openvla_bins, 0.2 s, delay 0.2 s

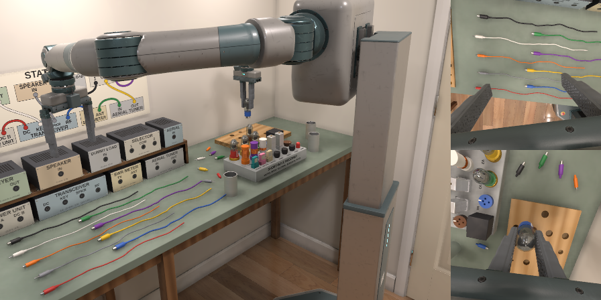R 103 -208 1945, 3 93 37, -75 -23 63, 32. L -452 -15 1241, 3 93 37, 51 -34 79, 128. Base. Camera 1577, -3 -93 -37

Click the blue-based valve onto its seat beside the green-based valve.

137 141 120 126 71 105 44 128 128 128 128 128 128 255 128 128 128
